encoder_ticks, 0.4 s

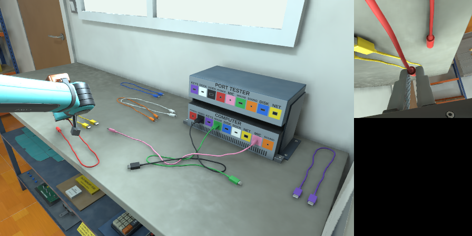R joints -24 -18 132 62 50 -92, 433 334 56, 13 80 -59, -99 16 0, 10. Base. Camera 99 -491 465, 68 57 -46, 65 -76 1
1772,1840,3552,2757,2615,996,10,0,0,2048

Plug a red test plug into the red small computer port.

1773,1838,3546,2752,2620,1004,0,0,0,2048
